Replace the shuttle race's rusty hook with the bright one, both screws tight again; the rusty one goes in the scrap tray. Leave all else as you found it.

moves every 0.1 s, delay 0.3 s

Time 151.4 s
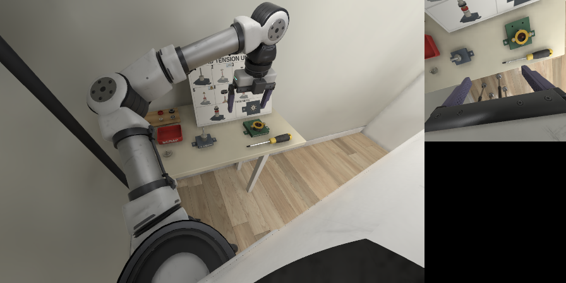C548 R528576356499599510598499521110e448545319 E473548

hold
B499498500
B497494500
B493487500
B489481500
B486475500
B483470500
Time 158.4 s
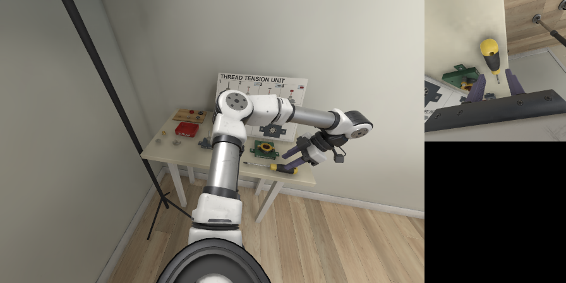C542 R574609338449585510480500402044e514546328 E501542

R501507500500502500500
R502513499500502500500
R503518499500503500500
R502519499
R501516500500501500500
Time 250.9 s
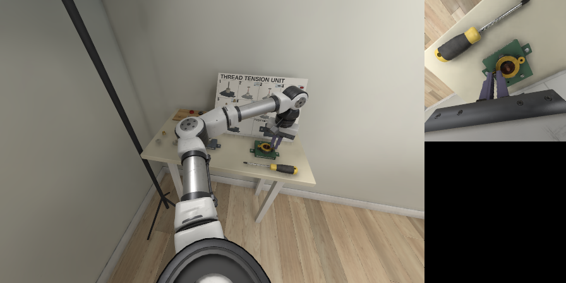C542 R571610362500600501409500542008e487568332 E501542

R500500499500444500500e501497500
R500500499500444500500
R500500499499443500500
R500500499499443500500
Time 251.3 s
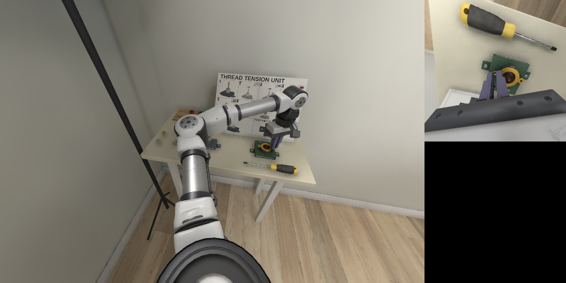C542 R571610362500600500408500461008e486566332 E501542

R500500499500443500500
R500500499500443500500
R500500499500444500500
R500500499500444500500
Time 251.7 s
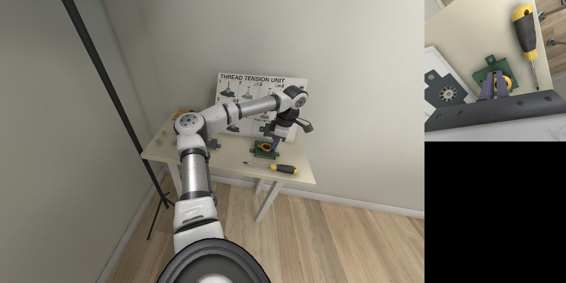C542 R571610362500600500466500406008e486564332 E501542

R500500499499443500500e499497499
R500500499499443500500
R500500499500444500500
R500500499500444500500
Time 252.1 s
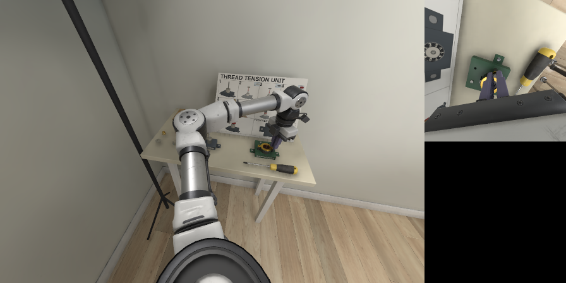C542 R571610362500600501546500411008e486561331 E501542

R500500499500443500500
R500500499499443500500
R500500499499443500500
R500500499500443500500
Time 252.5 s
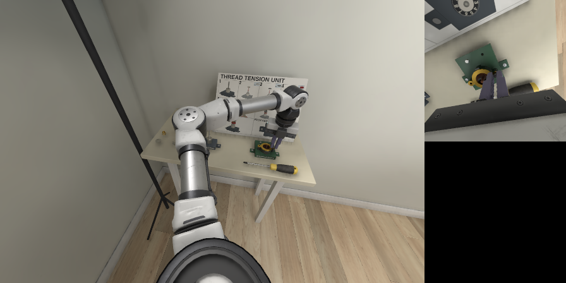C542 R571610362500600500596500473008e486558331 E501542

R500500499500444500500
R500500499499444500500e502494499
R500500499499443500500
R500500500500443500500
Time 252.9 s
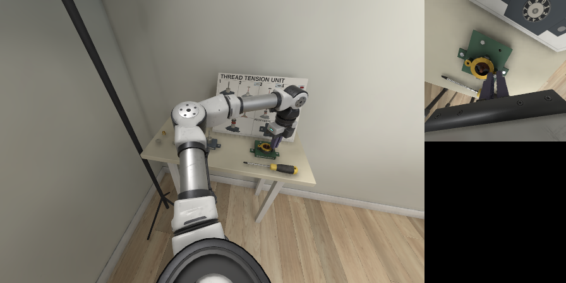C542 R571610362500600500584499554008e486554330 E501542

R500500500500456501500
R500500500500479500500
R500500500500495500500
hold
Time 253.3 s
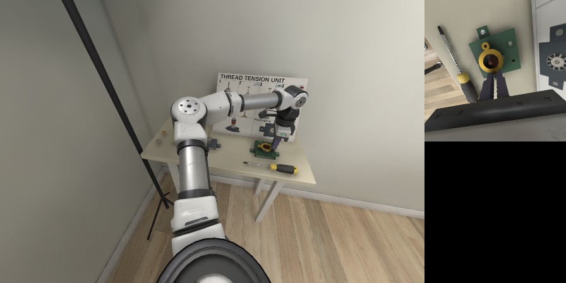C542 R571610362500600500517500599008e487550329 E501542

hold
R500498500500502500500
R500495500500505500500
R500492501500509500500
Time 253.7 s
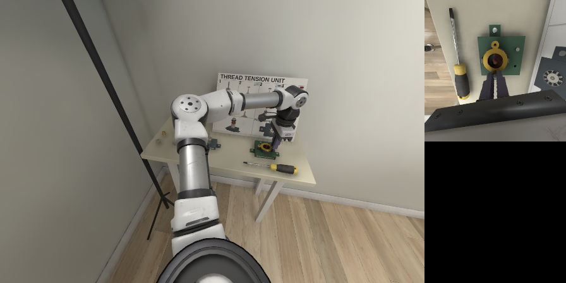C542 R571610362500600500498500600008e487549328 E501542

R500490503500513500500
R500493507500516500500
R500497512500518500500
R500500516500518500500
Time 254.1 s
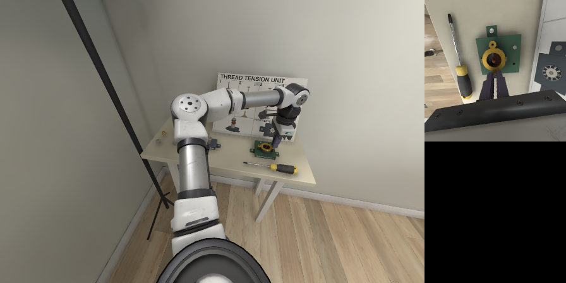C542 R571608362500600500508500600008e487549328 E501542

R500501517500518500500
R499501516500517500500
R500501515500517500500
R500504512500518500500
